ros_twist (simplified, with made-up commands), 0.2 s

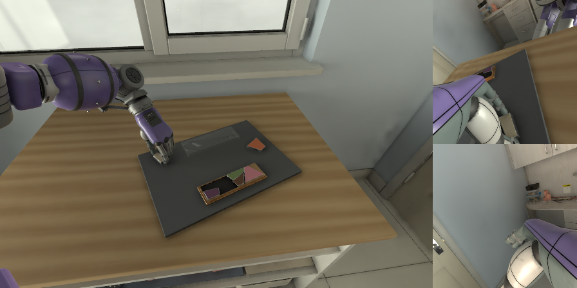R 353 -408 436, 74 -30 -60, -38 -92 0, 96, tips 15 -12 123, 21 106 124, 4 106 125, -13 107 122. L 431 424 23, 0 -2 -100, 12 99 -2, 28, tips 15 -14 125, 15 -69 126, 6 -44 74, -10 -40 66. Base. Head 35 42. Camera 182 48 453, 61 43 -67, 58 -82 0

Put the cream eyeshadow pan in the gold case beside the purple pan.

right_twist: {linear: {x: 0.000, y: 0.000, z: 0.000}, angular: {x: 0.00, y: 0.00, z: 0.00}}
right_gripper: {position: 0.096}
right_thumb: {thumb_x: 0.000, thumb_y: 0.000, thumb_z: 0.000}
right_index: {index_x: 0.000, index_y: 0.000, index_z: 0.000}
right_middle: {middle_x: 0.000, middle_y: 0.000, middle_z: 0.000}
right_ring: {ring_x: 0.000, ring_y: 0.000, ring_z: 0.000}
left_twist: {linear: {x: -0.001, y: -0.004, z: 0.052}, angular: {x: 0.01, y: -0.02, z: 0.02}}
left_gripper: {position: 0.013}
left_thumb: {thumb_x: 0.005, thumb_y: -0.017, thumb_z: -0.003}
left_index: {index_x: 0.005, index_y: 0.013, index_z: -0.006}
left_middle: {middle_x: 0.000, middle_y: 0.000, middle_z: -0.008}
left_ring: {ring_x: 0.000, ring_y: 0.000, ring_z: -0.010}
cmd_vel: {linear: {x: 0.000, y: 0.000}, angular: {z: 0.00}}
head: {pan: 0.00, tilt: 0.00}
